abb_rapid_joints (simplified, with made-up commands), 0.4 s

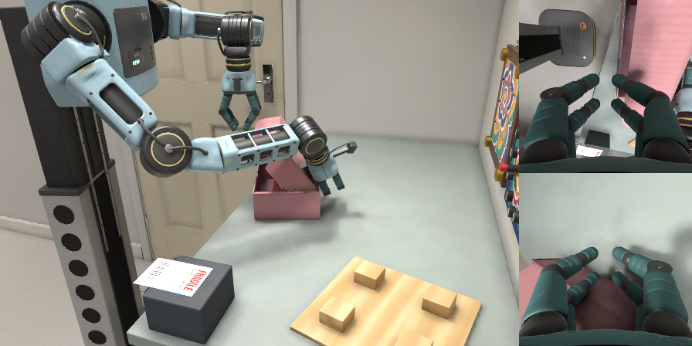R joints 34 8 -39 67 -130 59 -78, 573 21 58, 27 58 -77, 30 -81 -51, 16, tips 18 -16 131, 19 16 131, -19 16 131, -19 -16 131. L joints 79 25 -84 117 -96 95 94, 345 23 218, -3 0 -100, 100 5 -3, 14, tips 19 15 131, 19 -15 131, -19 -15 131, -19 16 131. Torso joints 792. Base. Camera 526 -957 517, -13 91 -40, 99 12 -5
T_ROB_R: MoveAbsJ [34.5,7.6,-38.7,67.0,-129.6,58.8,-77.9], v10, fine, tool0;
T_ROB_R: g_MoveTo 16.0;
T_ROB_R: Set_thumb [18.4,-16.3,131.1];
T_ROB_R: Set_index [18.6,16.0,131.0];
T_ROB_R: Set_middle [-18.6,16.3,130.8];
T_ROB_R: Set_ring [-18.6,-16.3,131.2];
T_ROB_L: MoveAbsJ [79.4,25.2,-84.3,117.3,-96.5,95.0,94.1], v10, fine, tool0;
T_ROB_L: g_MoveTo 13.9;
T_ROB_L: Set_thumb [18.8,15.1,130.7];
T_ROB_L: Set_index [18.6,-15.0,131.3];
T_ROB_L: Set_middle [-18.6,-15.0,131.2];
T_ROB_L: Set_ring [-18.6,15.6,131.3];
Set_torso [791.5];
Set_base [0.0,0.0,0.0];

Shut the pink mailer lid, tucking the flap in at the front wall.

T_ROB_R: MoveAbsJ [34.4,7.6,-38.7,67.2,-129.6,58.8,-77.9], v10, fine, tool0;
T_ROB_R: g_MoveTo 15.8;
T_ROB_R: Set_index [18.6,15.9,131.5];
T_ROB_R: Set_middle [-18.6,16.2,130.9];
T_ROB_R: Set_ring [-18.6,-16.6,131.4];
T_ROB_L: MoveAbsJ [81.6,24.6,-81.3,115.6,-91.5,97.9,93.3], v80, fine, tool0;
T_ROB_L: g_MoveTo 14.5;
T_ROB_L: Set_thumb [18.7,15.2,130.7];
T_ROB_L: Set_index [18.6,-14.7,131.4];
T_ROB_L: Set_middle [-18.6,-15.3,131.3];
T_ROB_L: Set_ring [-18.6,15.5,131.3];
Set_base [-0.1,0.0,0.0];
